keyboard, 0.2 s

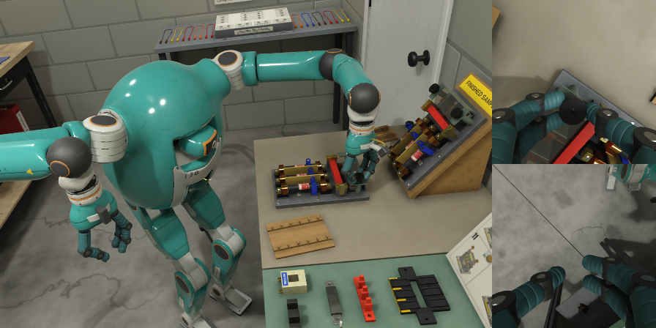R -345 600 565, 0 100 0, 63 0 78, 17, tips 0 -17 145, 12 16 146, -12 16 147. L 229 695 853, 0 100 0, -83 0 -56, 17, tips 0 18 145, 12 -17 146, -12 -15 145. Base. Camera 772, -6 59 81, 99 11 0

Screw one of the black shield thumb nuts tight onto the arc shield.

R> x1 L> a1 w1 e26 x15
